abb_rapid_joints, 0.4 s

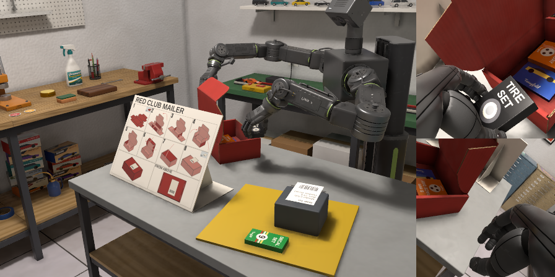R joints 98 48 -93 75 120 -61 -29, 608 -207 162, -7 14 -99, 62 78 7, 19, tips 13 23 105, 18 55 105, 3 55 105, -10 56 102, -23 58 92. L joints 59 77 -51 128 73 -67 58, 459 242 131, -4 -31 -95, -100 -1 5, 44, tips 12 -9 105, 17 -65 105, 3 -66 106, -11 -65 102, -23 -61 92. Torso joints 657. Base. Camera 613 1641 645, 1 -93 -36, -100 0 -4
T_ROB_R: MoveAbsJ [97.7,48.2,-92.7,74.8,119.9,-60.7,-28.8], vmax, fine, tool0;
T_ROB_R: g_MoveTo 19.3;
T_ROB_R: Set_thumb [13.0,23.3,104.6];
T_ROB_R: Set_index [17.8,55.5,105.1];
T_ROB_R: Set_middle [2.8,55.1,104.7];
T_ROB_R: Set_ring [-10.2,56.0,102.2];
T_ROB_R: Set_little [-22.7,58.0,91.8];
T_ROB_L: MoveAbsJ [59.0,77.0,-50.9,128.2,73.2,-66.7,57.8], vmax, fine, tool0;
T_ROB_L: g_MoveTo 43.9;
T_ROB_L: Set_thumb [12.0,-9.0,104.6];
T_ROB_L: Set_index [17.3,-65.3,105.4];
T_ROB_L: Set_middle [3.4,-65.6,105.5];
T_ROB_L: Set_ring [-10.9,-65.2,102.3];
T_ROB_L: Set_little [-22.6,-60.6,91.7];
Set_torso [656.6];
Set_base [0.0,0.0,0.0];

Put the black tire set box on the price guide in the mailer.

T_ROB_R: MoveAbsJ [97.8,48.3,-92.6,74.9,120.0,-60.8,-28.7], vmax, fine, tool0;
T_ROB_R: Set_thumb [13.5,23.7,104.1];
T_ROB_R: Set_index [18.4,55.7,105.1];
T_ROB_R: Set_middle [3.1,55.0,104.5];
T_ROB_R: Set_little [-22.6,58.7,91.1];
T_ROB_L: MoveAbsJ [74.1,50.8,-71.0,119.1,50.7,-80.6,77.8], vmax, fine, tool0;
T_ROB_L: g_MoveTo 29.4;
T_ROB_L: Set_thumb [14.0,-38.0,98.6];
T_ROB_L: Set_index [16.7,-49.0,102.1];
T_ROB_L: Set_middle [3.2,-58.3,103.8];
T_ROB_L: Set_ring [-10.5,-60.8,101.8];
T_ROB_L: Set_little [-22.7,-60.4,91.7];
Set_torso [655.4];
